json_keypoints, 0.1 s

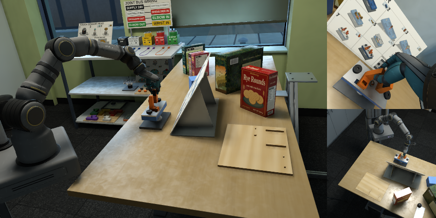R 604 135 145, 2 0 -100, 69 -72 1, 5, tips 13 28 104, 14 52 106, 5 38 53. Base. Camera 109 -929 586, 41 81 -41, 87 -48 -9
{"arm": {"points": [601.3, 135.1, 265.4, 595.0, 144.1, 145.2, 612.2, 126.2, 145.6], "thumb": [13.4, 27.6, 104.1], "index": [13.7, 52.4, 105.6], "middle": [5.5, 37.7, 53.0]}, "base": [0.0, 0.0, 0.000]}

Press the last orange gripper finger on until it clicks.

{"arm": {"points": [601.6, 135.6, 268.0, 596.9, 142.7, 147.9, 610.7, 128.3, 148.1], "thumb": [15.0, 43.5, 98.5], "index": [16.0, 34.4, 98.4], "middle": [5.4, 37.7, 52.9]}, "base": [0.0, 0.1, 0.000]}
